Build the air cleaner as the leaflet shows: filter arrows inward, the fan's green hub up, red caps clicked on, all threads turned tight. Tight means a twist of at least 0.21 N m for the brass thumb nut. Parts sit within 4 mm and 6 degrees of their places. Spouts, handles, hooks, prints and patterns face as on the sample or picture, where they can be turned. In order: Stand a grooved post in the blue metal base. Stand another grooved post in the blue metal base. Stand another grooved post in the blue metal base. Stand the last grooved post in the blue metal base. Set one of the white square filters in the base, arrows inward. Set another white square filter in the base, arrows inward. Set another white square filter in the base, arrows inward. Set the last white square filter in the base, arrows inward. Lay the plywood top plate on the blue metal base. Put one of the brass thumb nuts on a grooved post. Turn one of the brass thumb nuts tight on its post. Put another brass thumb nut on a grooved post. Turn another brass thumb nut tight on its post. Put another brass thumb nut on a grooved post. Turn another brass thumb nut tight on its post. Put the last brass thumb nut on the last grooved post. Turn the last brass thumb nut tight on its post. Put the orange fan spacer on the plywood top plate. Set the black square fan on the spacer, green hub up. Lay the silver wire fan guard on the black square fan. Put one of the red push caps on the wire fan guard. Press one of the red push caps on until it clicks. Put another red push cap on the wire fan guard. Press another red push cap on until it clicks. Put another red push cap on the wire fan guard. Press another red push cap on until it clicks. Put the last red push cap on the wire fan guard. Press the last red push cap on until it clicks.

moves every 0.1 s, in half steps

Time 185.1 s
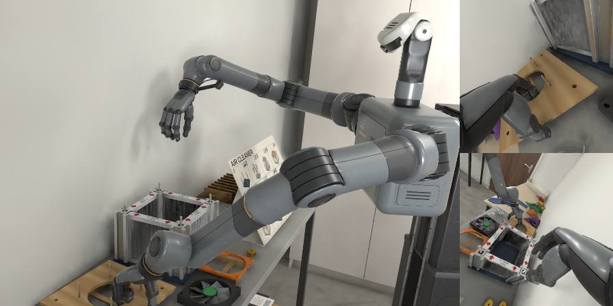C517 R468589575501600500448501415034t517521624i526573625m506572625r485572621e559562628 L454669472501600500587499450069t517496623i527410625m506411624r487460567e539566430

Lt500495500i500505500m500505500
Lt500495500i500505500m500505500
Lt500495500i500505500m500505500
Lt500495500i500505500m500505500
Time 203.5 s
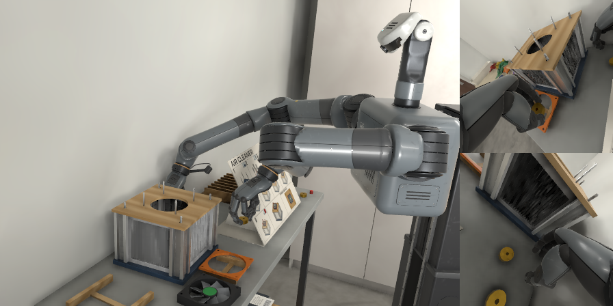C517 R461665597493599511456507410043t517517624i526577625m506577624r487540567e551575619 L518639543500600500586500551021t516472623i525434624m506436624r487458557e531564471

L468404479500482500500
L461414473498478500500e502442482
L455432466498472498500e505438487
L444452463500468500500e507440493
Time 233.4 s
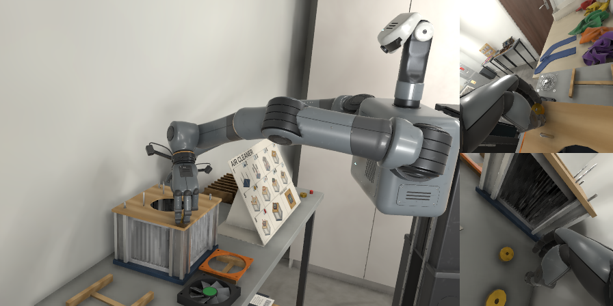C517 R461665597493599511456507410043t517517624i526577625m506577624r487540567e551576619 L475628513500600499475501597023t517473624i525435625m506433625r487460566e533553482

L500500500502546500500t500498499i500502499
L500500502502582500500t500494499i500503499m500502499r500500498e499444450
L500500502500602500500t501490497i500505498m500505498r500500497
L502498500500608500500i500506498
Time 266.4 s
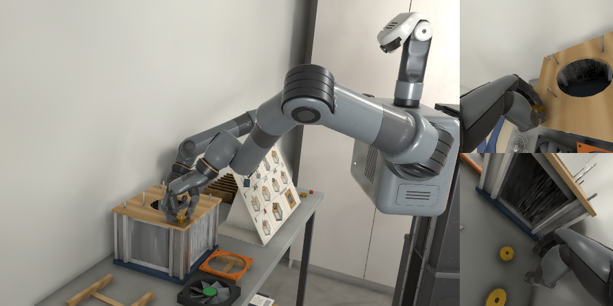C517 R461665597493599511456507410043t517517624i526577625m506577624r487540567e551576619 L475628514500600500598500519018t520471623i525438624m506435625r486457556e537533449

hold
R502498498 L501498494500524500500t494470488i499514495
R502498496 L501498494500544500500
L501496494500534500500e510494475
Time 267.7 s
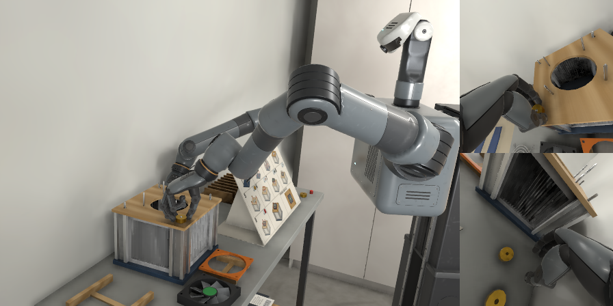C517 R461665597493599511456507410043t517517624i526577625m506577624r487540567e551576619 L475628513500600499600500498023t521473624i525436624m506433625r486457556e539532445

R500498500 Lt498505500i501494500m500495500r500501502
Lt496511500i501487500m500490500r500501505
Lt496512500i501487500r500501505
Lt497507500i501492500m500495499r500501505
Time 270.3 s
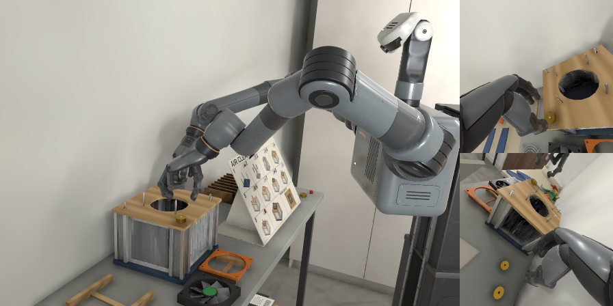C517 R473629597492599511456507411043t517517624i526577625m506577624r487540567e567552634 L475613513500600500600500498045t517484624i526423625m506423624r487460567e544524443

R518444500e525476510
R512462499
R506482499
L500502500
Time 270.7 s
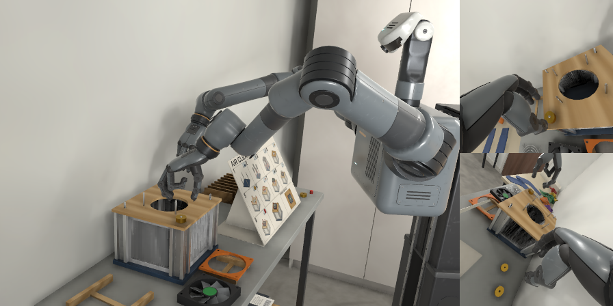C517 R476620597493599511456507410043t517517624i526577625m506577624r487540567e571549635 L475613513500600500600500498045t517484624i526423625m506423624r487460567e544524443

hold
hold
B500500502
B500500511
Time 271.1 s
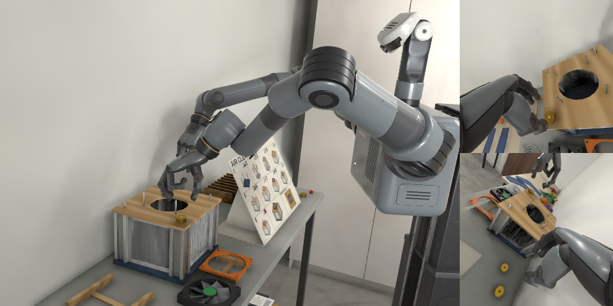C517 R476620597493599511456507410043t517517624i526577625m506577624r487540567e571549635 L475613513500600500600500498045t517484624i526423625m506423624r487460567e544524443

B500500527
R500498496 L500500496 B500500540
R498498492 B500500540
B500500525
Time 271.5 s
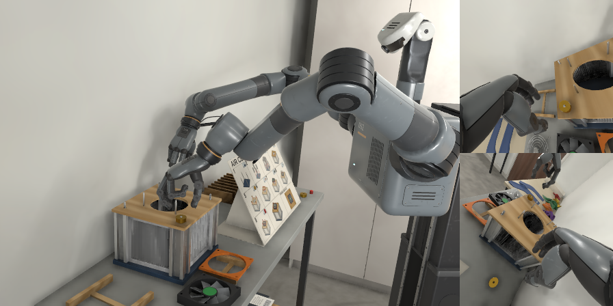C517 R469620581492599510465507407043t517517624i526577625m506577624r487540567e559549629 L476613498500600499600500508045t517484624i526423625m506423624r487460567e551524435

hold
R504500510 L502498508500502500500
hold
hold
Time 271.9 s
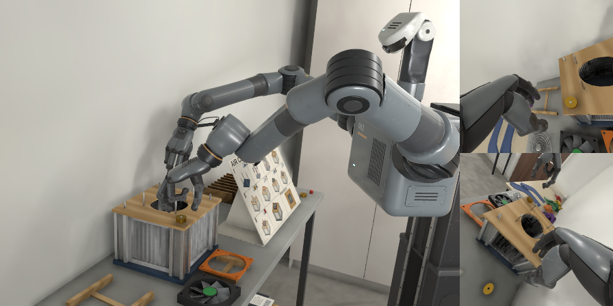C517 R468620579492599511466507406043t517517624i526577625m506577624r487540567e558549628 L477613496500600500600500509045t517484624i526423625m506423624r487460567e553524434

hold
hold
hold
hold
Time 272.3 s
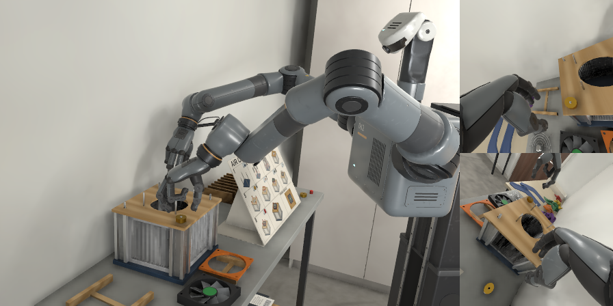C517 R468620580492599511466507406043t517517624i526577625m506577624r487540567e558549628 L476613496500600500600500508045t517484624i526423625m506423624r487460567e552524434

hold
R502502504 L500498498
R508508514496494498500 L496496482
R515516530492490494500 L491490464
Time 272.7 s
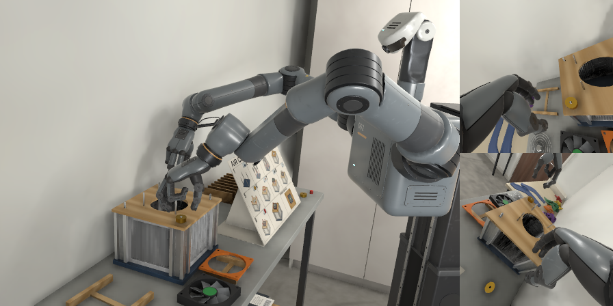C517 R469621581492599509468506406043t517517624i526577625m506577624r487540567e559549629 L476613495500600500600500508045t517484624i526423625m506423624r487460567e553524433

R521532544490486490500 L485484444
R521550550490484490500 L481478432
R515574538492488492500 L479478428e529492466
R510594520496494496500 L479480430
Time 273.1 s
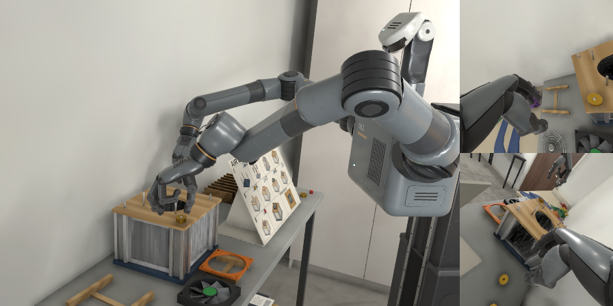C517 R473632590498600502478501403043t517517624i526577625m506577624r487540567e558555629 L473609481500600500600500508045t517484624i526423625m506423624r487460567e558523425

R506606510498496496500e476542486 L485482446
R504604510 L491488462
R504598512498496498500 L494494482
R506588512
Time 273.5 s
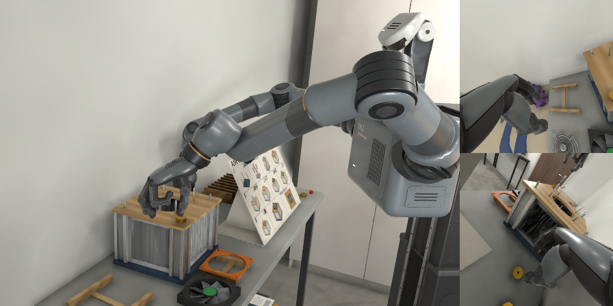C517 R474651592500600500480500402043t517517624i526577625m506577624r487540567e553566626 L470606473500600500600500508045t517484624i526423625m506423624r487460567e561523422

R504568506
R502544502500500500500
R500520500
hold
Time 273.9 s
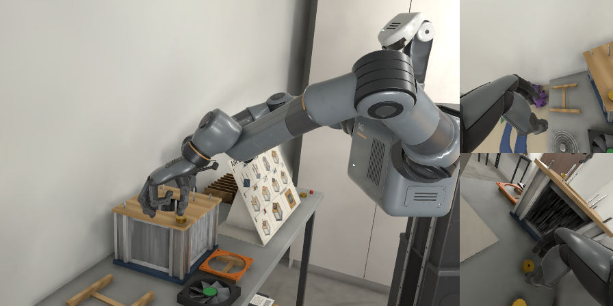C517 R475665593501600499481499402043t517517624i526577625m506577624r487540567e551572624 L470606473500600500600500508045t517484624i526423625m506423624r487460567e561523422

hold
hold
R500500500
hold
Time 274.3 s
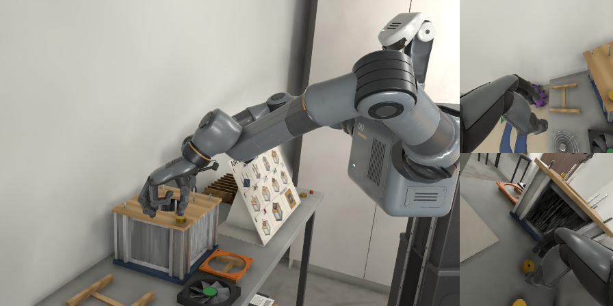C517 R475665593501600499481499402043t517517624i526577625m506577624r487540567e551572624 L470606473500600500600500508045t517484624i526423625m506423624r487460567e561523422

hold
hold
hold
R500516500
R500532500e490516488
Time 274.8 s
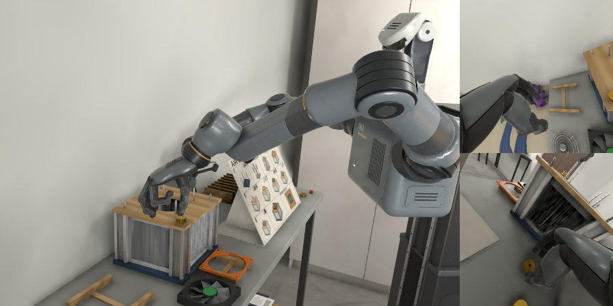C517 R475667593501600499481499402043t517517624i526577625m506577624r487540567e551573623 L470606473500600500600500508045t517484624i526423625m506423624r487460567e561523422

R500536500e488516486
R500528500
R502516500
R502504500
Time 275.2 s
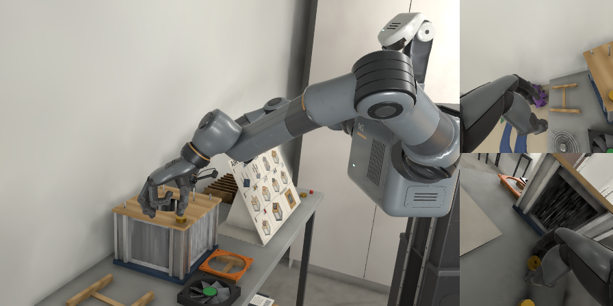C517 R475672593501600499481499402043t517517624i526577625m506577624r487540567e549576621 L470606473500600500600500508045t517484624i526423625m506423624r487460567e561523422

hold
hold
Rt500504500i500497500m500498500
Rt500506500i500495500m500495500
R500500500
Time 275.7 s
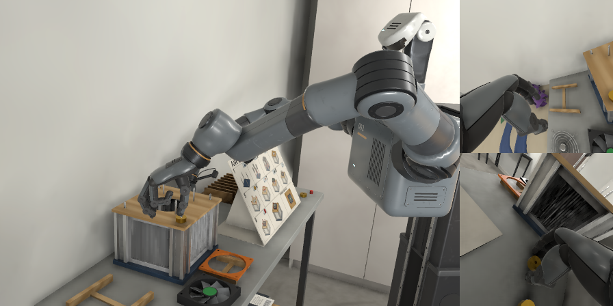C517 R475672593501600499481499402041t517519624i526576625m506576624r487540567e549576621 L470606473500600500600500508045t517484624i526423625m506423624r487460567e561523422

Rt500505500i500495500m500495500
Rt500505500i500495500m500495500
Rt499505500i500495500
Rt499505500i500495500m500495500
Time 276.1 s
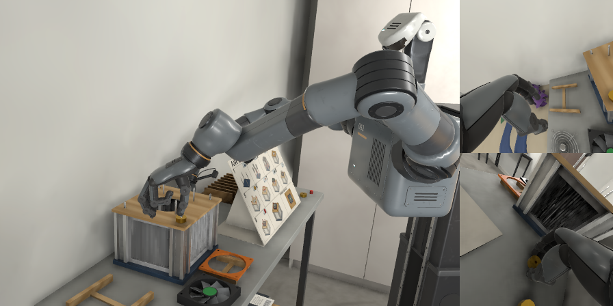C517 R475672593501600499481499402028t517525624i526569625m506570624r487540567e549576621 L470606473500600500600500508045t517484624i526423625m506423624r487460567e561523422

Rt500505500i500495500m500495500
Rt500500499i500499500
Rt501506498i500498499m500499499r500500499
Rt501514496i500495498m500496498r500500497
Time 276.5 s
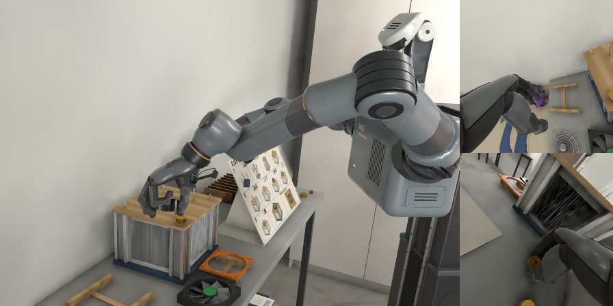C517 R475672593501600499481499402024t517526624i525567625m506566625r487540567e549576621 L470606473500600500600500508045t517484624i526423625m506423624r487460567e561523422

Rt502521494i499491498m500493497
Rt502520494i499490498m500492497r500500497
Rm500491497r500500497
Ri499490497r500500497
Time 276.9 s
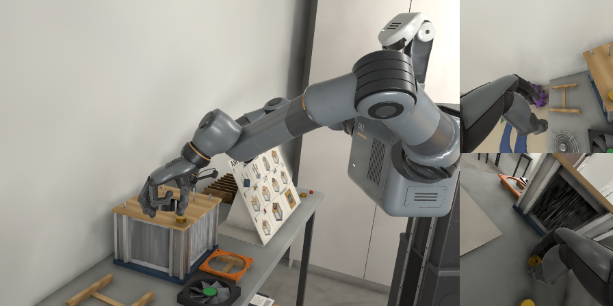C517 R475672593501600499481499402021t517530623i525566625m506567624r487541563e549576621 L470606473500600500600500508045t517484624i526423625m506423624r487460567e561523422

Rr500500497
Rr500500497
R500496500
R500480498500498500500r500501497
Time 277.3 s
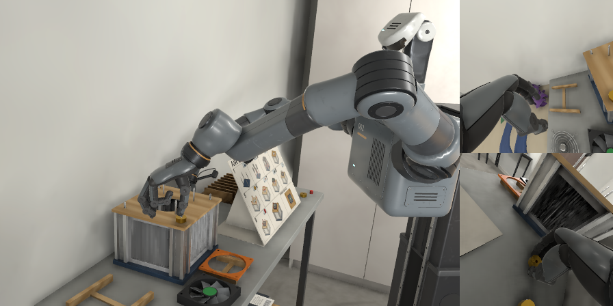C517 R475672593501600499481499402020t517529623i525566625m506567624r487541559e549576621 L470606473500600500600500508045t517484624i526423625m506423624r487460567e561523422

R502460496500496500500
R504434490500490500500
R508414484500482500500r500501499 L502500500
R510404480500476500500e508448512
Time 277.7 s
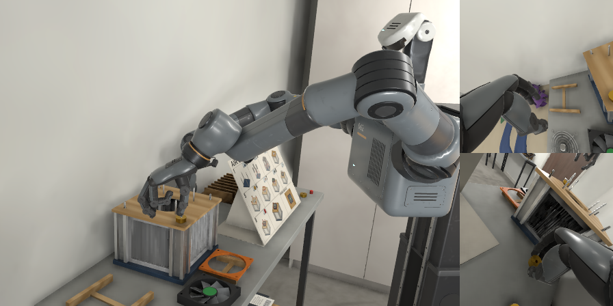C517 R476662592501600499487499401020t516529623i525566625m506567624r487542557e551569624 L470606473500600500600500508045t517484624i526423625m506423624r487460567e561523422

R510400478500474500500
R510398478500476500500
R510398478500476498500
R510398478500474498500e500462498
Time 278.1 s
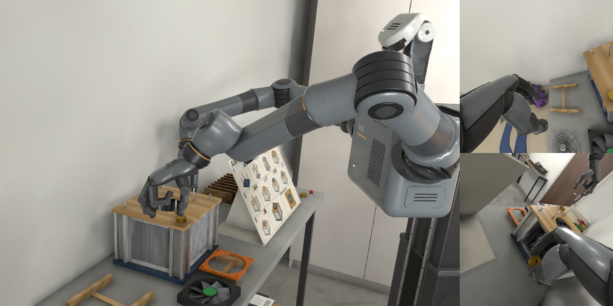C517 R478637587500600500508500400020t516529623i525566625m506567624r486542557e554560626 L470606473500600500600500508045t517484624i526423625m506423624r487460567e561523422

R510400478500474500500e500460496
R510406474500472500500 L500500500
R512418472500468498500
R515440470500466498500
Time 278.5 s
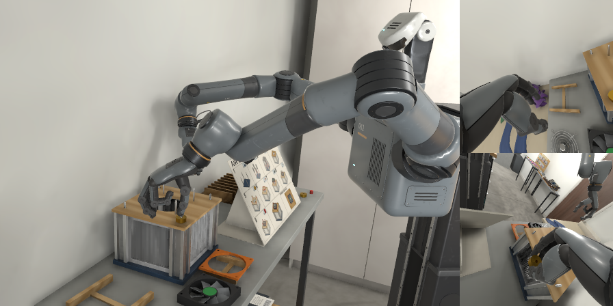C517 R481617582500600500529500404020t516529623i525566625m506567624r486542557e553553625 L470606473500600500600500508045t517484624i526423625m506423624r487460567e561523422

R515466470500464498500
R515486470500464498500
R515496468500464500500
R515500468500464500500
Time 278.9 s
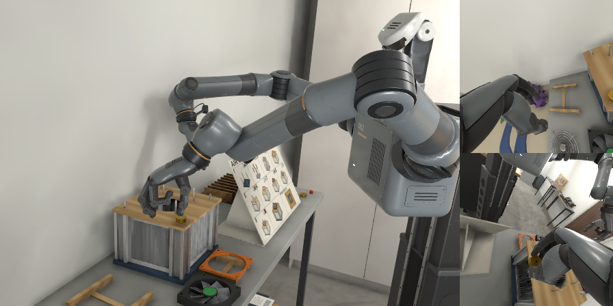C517 R484612575501600500554500416020t516529623i525566625m506567624r486542557e549553621 L470606473500600500600500508045t517484624i526423625m506423624r487460567e561523422

R515500468500464500500e480502480
R515500470500466500500e480500480
R517502470500466498500e480498478
R517506468500464498500
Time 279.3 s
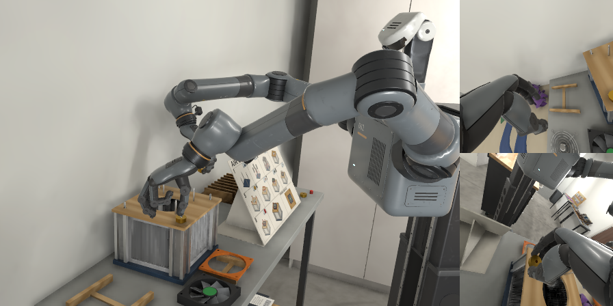C517 R487613569501600500574500433020t516529623i525566625m506567624r486542557e545553617 L470606473500600500600500508045t517484624i526423625m506423624r487460567e561523422

R515508468500464500500
R515512470500464500500
R517516470500464500500
R515518470500466500500
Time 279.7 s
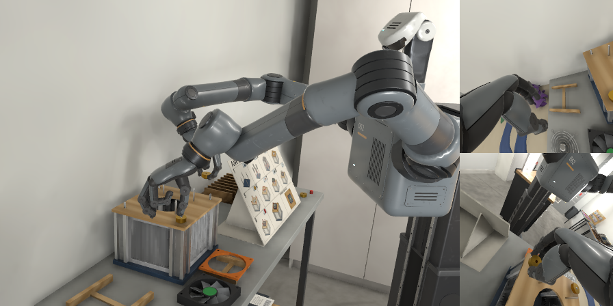C517 R490615562501600501590500456020t516529623i525566625m506567624r487542557e541555612 L470606473500600500600500508045t517484624i526423625m506423624r487460567e561523422

R515518470500466500500
R515516470500468500500
R514516474500472500500
R508518482500480500500
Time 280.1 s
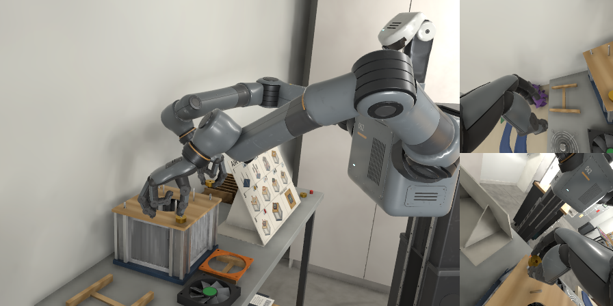C517 R493619556501600501598499479020t516529623i525566625m506567624r486542557e537557608 L470606473500600500600500508045t517484624i526423625m506423624r487460567e561523422

R506518490500488500500e494502490
R502512498
hold
R500500500
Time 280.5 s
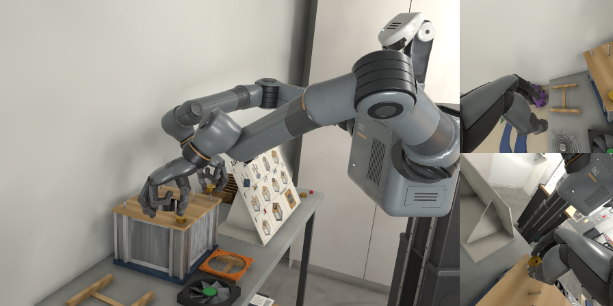C517 R494622555501600501599499484020t516529623i525566625m506567624r486542557e536558606 L470606473500600500600500508045t517484624i526423625m506423624r487460567e561523422

hold
hold
Re502516504
Re502540508
R502500500e504550506 Le500500498
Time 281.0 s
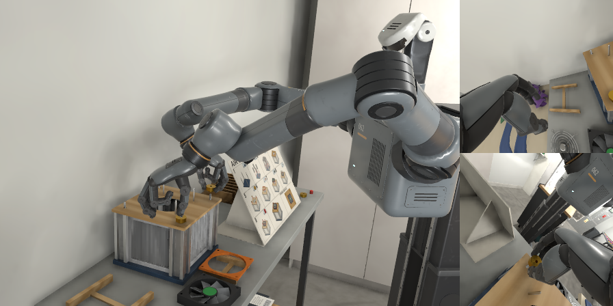C517 R494622555501600501599500484020t516529623i525566625m506567624r486542557e537562607 L470606473500600500600500508045t517484624i526423625m506423624r487460567e561523422

Re506550506
Re504552500
R502500500500498500500e502548496
Re504540496
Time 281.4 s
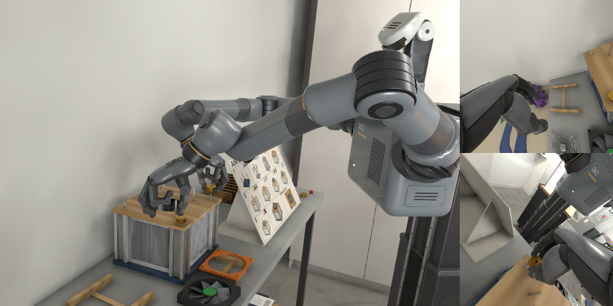C517 R494622555500600500599500484020t516529623i525566625m506567624r486542557e538573607 L470606473500600500600500508045t517484624i526423625m506423624r487460567e561523422

Rt502518495m500491496
R500500500
hold
hold
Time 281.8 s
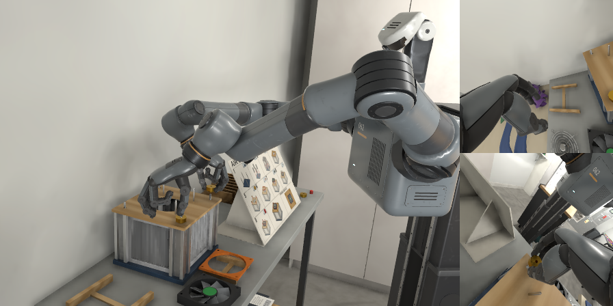C517 R494622555500600500599500485020t516529623i525566624m506566624r486542557e538575607 L470606473500600500600500508045t517484624i526423625m506423624r487460567e561523422

R498508500
R498516500e498498498
R498518500e498490500
R500512500e500490502
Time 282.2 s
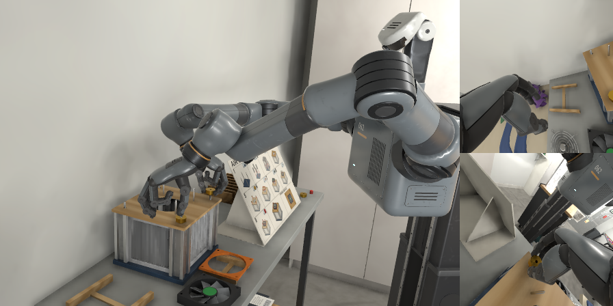C517 R494625555501600500599500485020t516529623i525566624m506567624r487542557e538575607 L470606473500600500600500508045t517484624i526423625m506423624r487460567e561523422

R500506500e500492502
Re500498500
hold
hold
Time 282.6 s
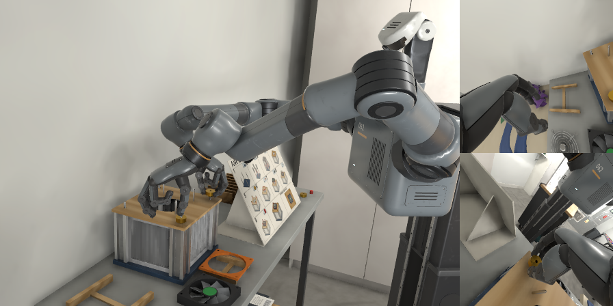C517 R494625555500600500599500485020t516529623i525566624m506567624r487542557e538574607 L470606473500600500600500508045t517484624i526423625m506423624r487460567e561523422

R500508500
R500516500e500498500
Re498492500
hold
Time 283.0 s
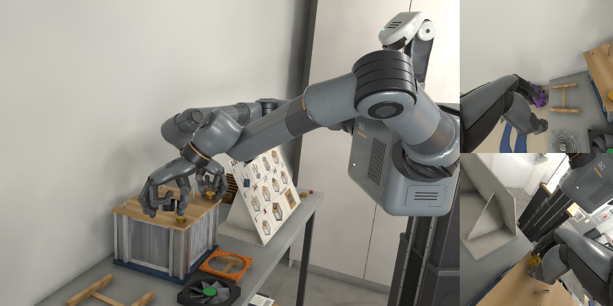C517 R494628555500600500599500485020t516529623i525566624m506567624r486542557e537573607 L470606473500600500600500508045t517484624i526423625m506423624r487460567e561523422

R498502500
hold
R500502500500508500500t502516495m500492497
R500502500500544500500t502515496i499492498e514480526
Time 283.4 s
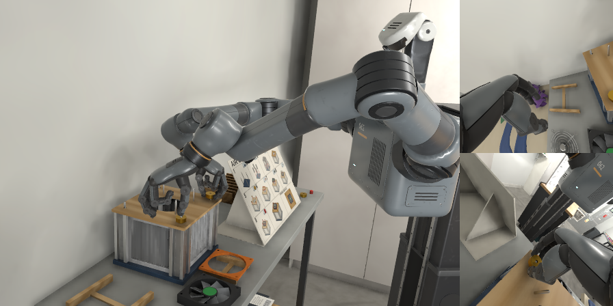C517 R494628555500600500598500483020t516529623i525566624m506567624r487542557e538573607 L470606473500600500600500508045t517484624i526423625m506423624r487460567e561523422

R500502500500582502500t502513496m500493498
R502502500500602502500t502513497i500493498m500494498
R502502500498606500500t501512497
R500502498498606500500t501512497i500494498
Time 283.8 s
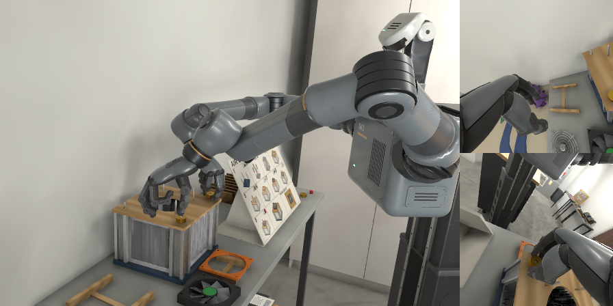C517 R494628555500600501572501431021t516529624i525566624m506567624r487542557e547570620 L470606473500600500600500508045t517484624i526423625m506423624r487460567e561523422

R500502498500604500500
R500502498498604502500t502512497m500495499e571462559
R498502500498604502500
R498502500498596502500t501511497
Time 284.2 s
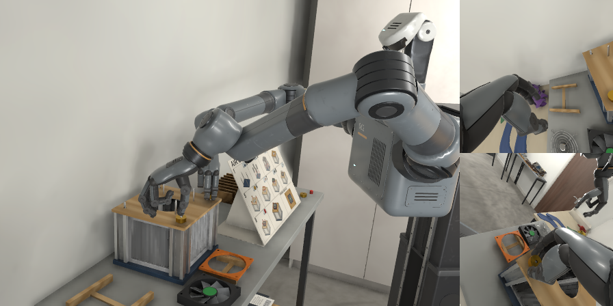C517 R495628554500600501493501400021t517528624i525566624m506567624r486542557e561563632 L470606473500600500600500508045t517484624i526423625m506423624r487460567e561523422

R498504500500586500500
R498504500500578500500i500494499
R498502500498576502500
R498502500498574502500e516502506
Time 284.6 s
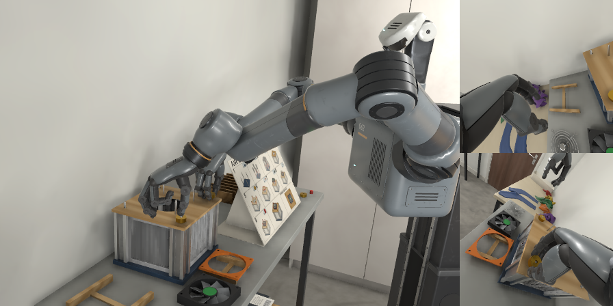C517 R495628554501600501437501423021t516528624i525565624m506566624r487542557e569559636 L470606473500600500600500508045t517484624i526423625m506423624r487460567e561523422

R498502500500578500500
R498502500500586500500
R494504502500594500500
R494504502500600500500e450548473
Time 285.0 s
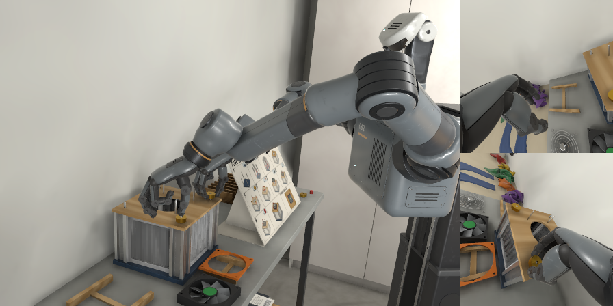C517 R495628553500600500403500474021t516528623i525565624m506567624r486542557e568564636 L470606473500600500600500508045t517484624i526423625m506423624r487460567e561523422

R496504502502604500500
R496504504502606500500
R496504504502606500500e425554435
R498504504502604498500e427542427
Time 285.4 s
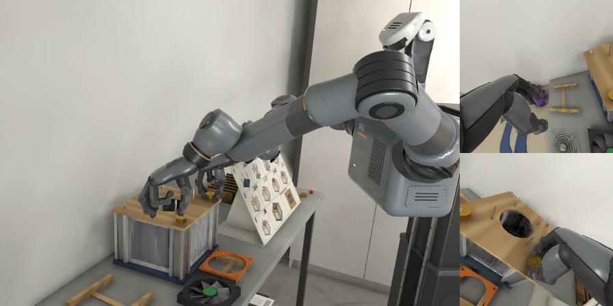C517 R494628553500600499413500550021t516528623i525564624m506566624r486542557e554576625 L470606473500600500600500508045t517484624i526423625m506423624r487460567e561523422

R500502504502588498500e441518437
R500502502504548498500
R502502504
R502502504
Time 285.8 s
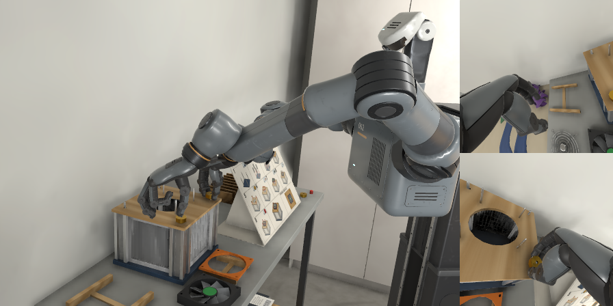C517 R494628554500600500440500580021t516528623i525564624m506566624r486542557e546578617 L470606473500600500600500508045t517484624i526423625m506423624r487460567e561523422

R500502502500500500500
hold
hold
R502498502500498498500t502507499i500498500m500497499e498486502
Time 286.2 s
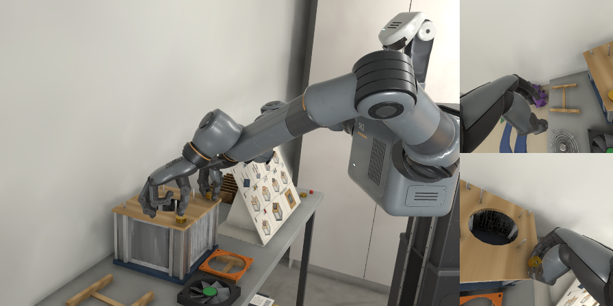C517 R494628554500600500440500580021t516528623i525564624m506567624r486542557e546578617 L470606473500600500600500508045t517484624i526423625m506423624r487460567e561523422

R502496504500490498500t500501500i500499500m500499500e502470510
R502494504500458500500t500499500i500501500m500501500e521458532
R502494502500422500500t499499500i500501500m500502500
R504494504500402500500t499499500i500502500m500503500
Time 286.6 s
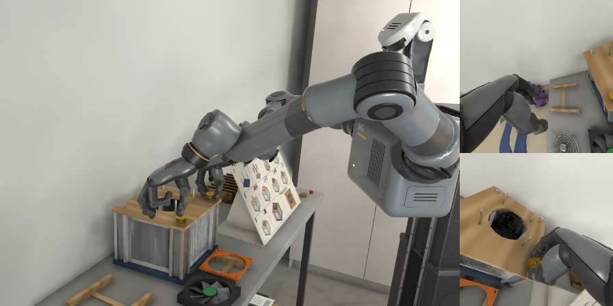C517 R494627554501600500413500550025t517525624i525566625m506568624r487542557e550571623 L470606473500600500600500508045t517484624i526423625m506423624r487460567e561523422

R504494504500396500500t499498500i500503500m500503500
R502496502500396500500t500496499i500505500m500504500r500499503
R500500498500396500500i500505500r500499505
R500500498498398500500t501498500r500499505
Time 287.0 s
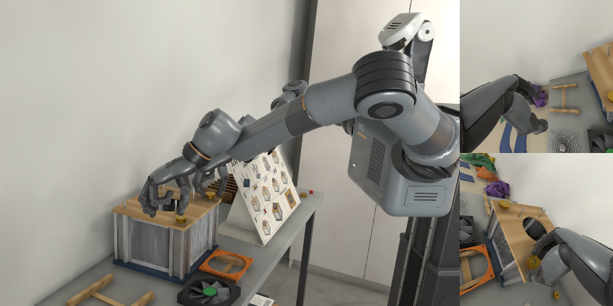C517 R495627554501600501403501476034t516522623i526572625m506572624r487541560e565562634 L470606473500600500600500508045t517484624i526423625m506423624r487460567e561523422

R500496500498404500500i500501500r500499506
R498496502498412500500r500499505
R498498500498420500500
R496500496500424500500r500500502
